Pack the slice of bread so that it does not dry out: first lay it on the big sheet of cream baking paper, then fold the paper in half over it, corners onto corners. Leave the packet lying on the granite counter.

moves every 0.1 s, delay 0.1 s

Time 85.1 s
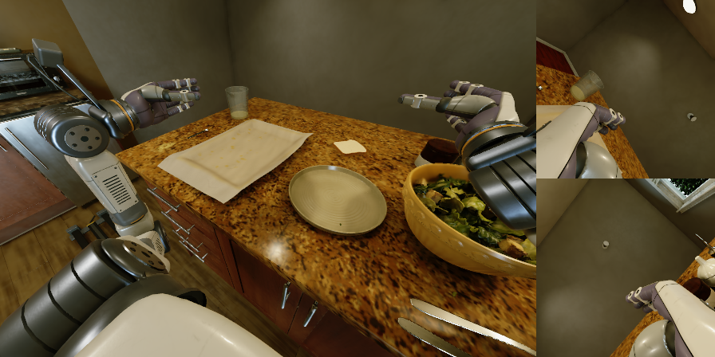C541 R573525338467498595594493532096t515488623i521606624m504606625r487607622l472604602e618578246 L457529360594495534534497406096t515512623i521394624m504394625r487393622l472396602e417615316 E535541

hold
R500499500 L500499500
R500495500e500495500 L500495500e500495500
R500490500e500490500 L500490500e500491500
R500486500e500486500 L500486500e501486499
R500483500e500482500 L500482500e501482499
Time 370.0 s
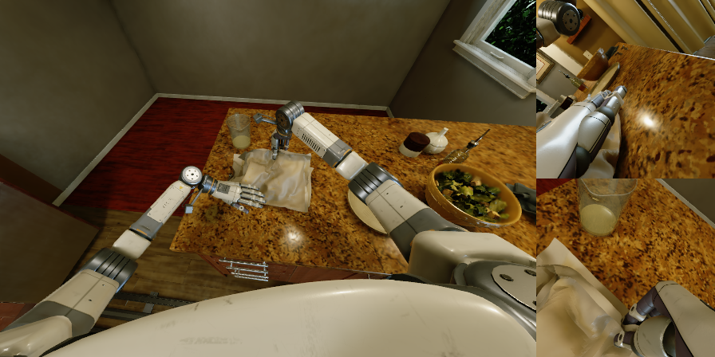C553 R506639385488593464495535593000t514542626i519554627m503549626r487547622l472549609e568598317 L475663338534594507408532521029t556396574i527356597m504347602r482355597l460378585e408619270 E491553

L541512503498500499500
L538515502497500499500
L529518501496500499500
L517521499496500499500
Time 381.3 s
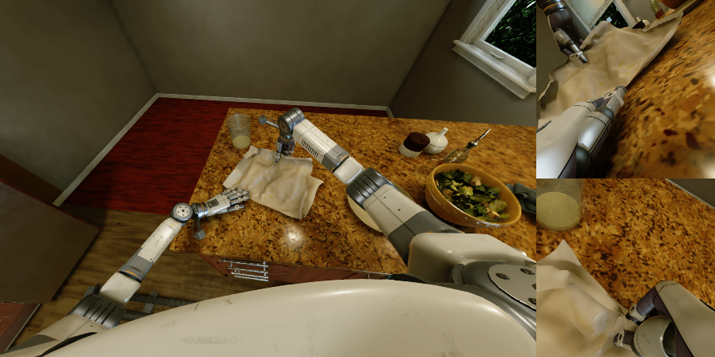C553 R510647388478592467521537590000t514542626i519554627m503548626r487547622l472549609e567601315 L459679342534592521426540446027t556396574i526359600m504350606r483361603l460377585e401625246 E491553

L480480510500500504500i501497497m500497496r500495495
L475487515501500504500m500497496r500495495e492493509
R500500501 L473492517501501504500i501497496
L474496516501501503500
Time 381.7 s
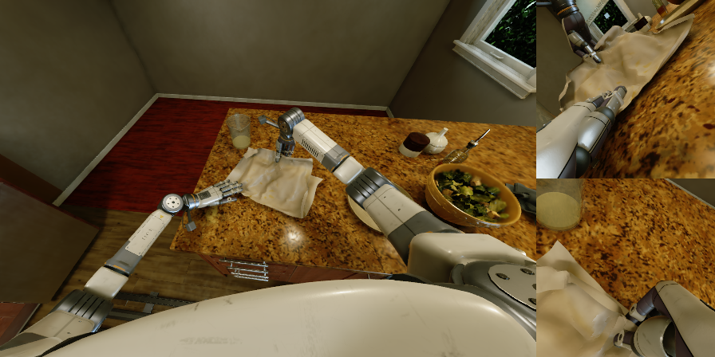C553 R510647388478592467521537590000t514542626i519554627m503548626r487547622l472549609e567601316 L450673347529593521423536447030t556396574i527356597m504347602r482356598l460377585e397622249 E491553

L481505512i499500500
L492516506500500499500
L499521502500500498500i500501501
L502522500500499498500
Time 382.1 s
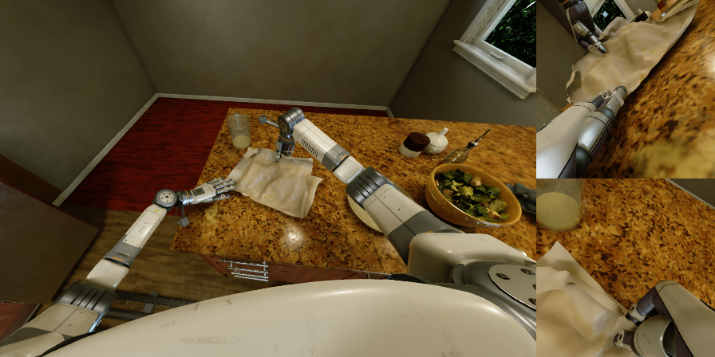C553 R510646388478592467521537590000t514542626i519554627m503548626r487547622l472549609e567601316 L445677351529593522423537448030t556396574i526356597m504347602r482356598l460377585e399622252 E491553

L501518500499499498500
L501514500499500498500
L500511500500500498500
L501510499500500498500
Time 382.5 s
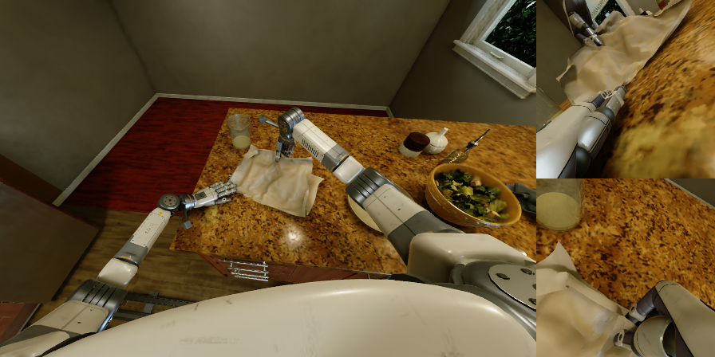C553 R510647388478592467521537590000t514542626i519554627m503548626r487547622l472549609e566601316 L445684351533592522425539447030t556396574i527356596m504346601r483355597l460377585e403624253 E491553

L501507499
Lm501502502
Li500501501m501502503l501500500
L500503500m501502503
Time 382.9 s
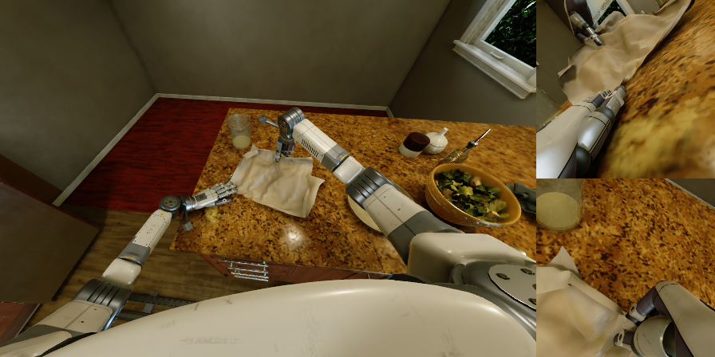C553 R510647388478592467521537590000t514542626i519554627m503548626r487547622l472549609e566601316 L445685351534591522425540447031t556396574i527356596m504345600r482354596l460377585e404625254 E491553

Li499502502m501503504r500502502
Lr500502503
hold
Lm501504504r499502503
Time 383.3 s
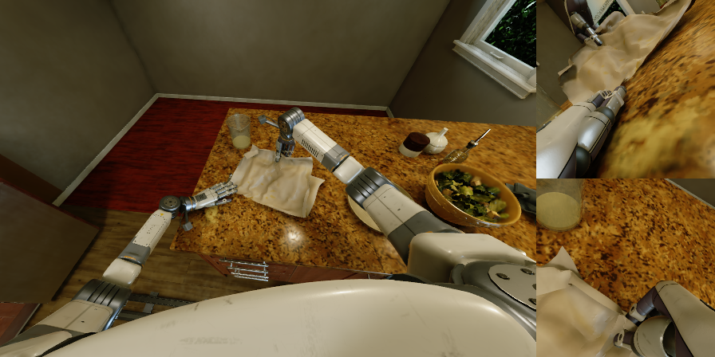C553 R510647388478592467521537590000t514542626i519554627m503548626r487547622l472549609e566601316 L445685351534591522425541447030t556396574i527356596m504345601r483354596l460377585e404625254 E491553

Lr499503503
Li499502502
hold
hold
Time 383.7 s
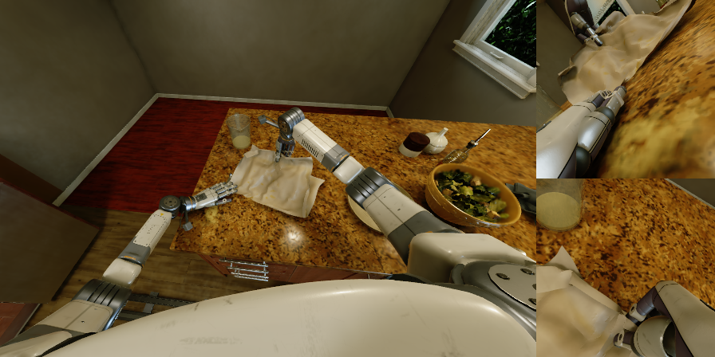C553 R510647388478592467521537590000t514542626i519554627m503548626r487547622l472549609e566601316 L446685351534591522425541447030t556396574i527357597m504346601r482355597l460377585e404625254 E491553

hold
Lm501504504
hold
hold
Li500501502r500503503
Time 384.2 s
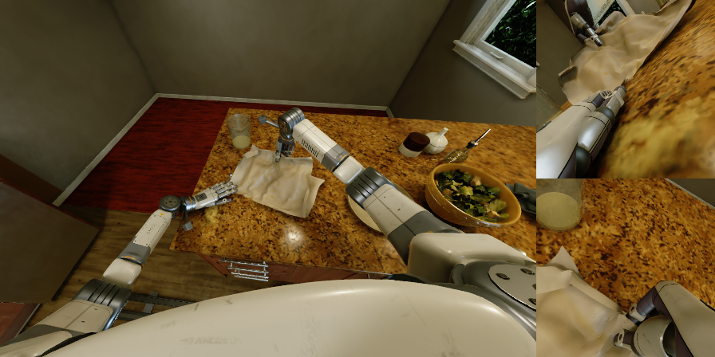C553 R510647388478592467521537590000t514542626i519554627m503548626r487547622l472549609e566601316 L446685351534591522425541447029t556396574i527357597m504347601r482355597l460377585e404625254 E491553

hold
Lm502504505
hold
hold
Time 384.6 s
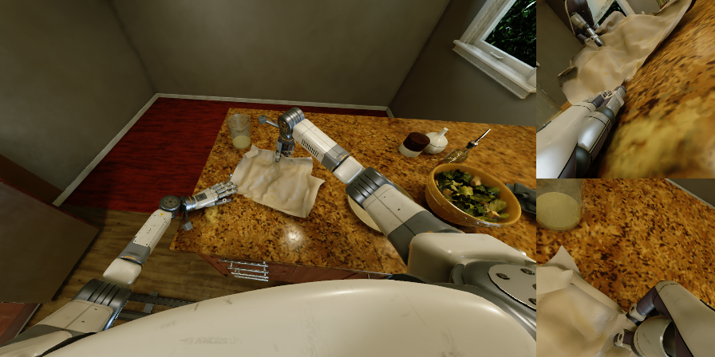C553 R510647388478592467521537590000t514542626i519554627m503548626r487547622l472549609e566601316 L446685351534591522426541447030t556396574i527357597m505347602r482355597l460377585e404625254 E491553

hold
hold
Lm501504504
R500500500t502518493i501486495m501497498r500502500l500502500 Lr500502503
R500499498t501502498i502499499m501509500r500508500l498510501
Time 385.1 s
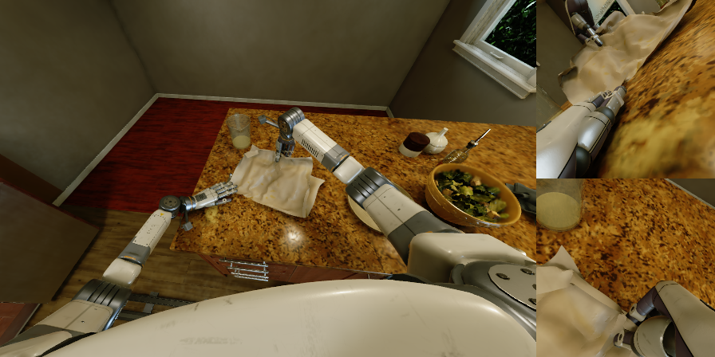C553 R510646388478592467521537590000t515542626i519554627m503548626r487547622l472549609e566601316 L446685351534591523426541447029t556396574i527357597m505347602r482355597l460377585e404625254 E491553

R499499497t500484499i501515500m500519500r498523500l499521501 Li499501501
R499499497t500477499i499515499m501523500r499525500l500522500
R499499498t500477500i499519499r501517500 Lr500502502
R499499498t500488500i500510499m501509500r502508499l501509499
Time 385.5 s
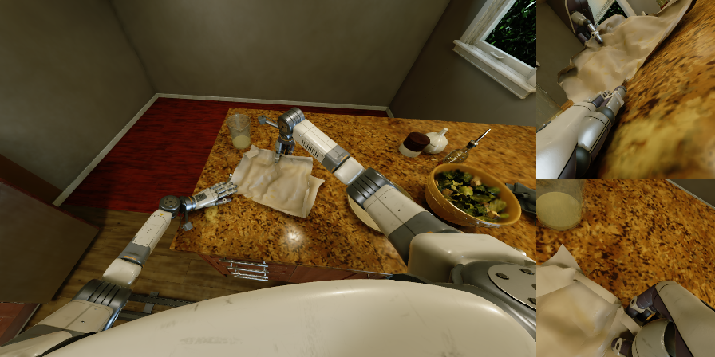C553 R509646387478592467521537590026t515526625i521567626m504568625r486570622l471570610e567601315 L446685351534591523426541447029t556396574i527357597m505347602r482355598l460377585e404625254 E491553

R499500497m500504500
R499500497 Lm500503505
R499499497
R499499497
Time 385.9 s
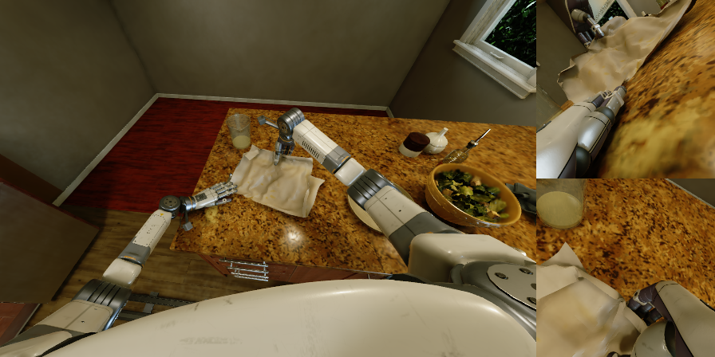C553 R509645385478592467521537590040t515519625i521574625m504574625r488574621l472576609e568602315 L446685351534591523426541447030t556396574i527357597m505346602r482355598l460377585e404625254 E491553

R499499497 Lr500502502
R499499498 Li500501501m500503503
R500499498
R500500499
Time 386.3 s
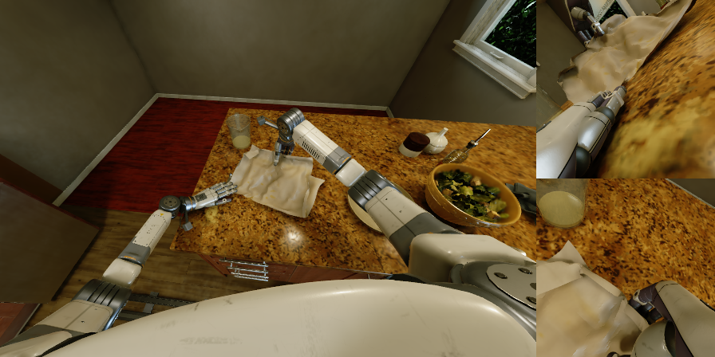C553 R509645384478592467521537590041t515519625i521574625m504574625r488575621l472576609e568602314 L446685351534591522426541447030t556396574i526357597m504346602r482355597l460377585e404625254 E491553

Lm500504504
hold
hold
Lm500504505
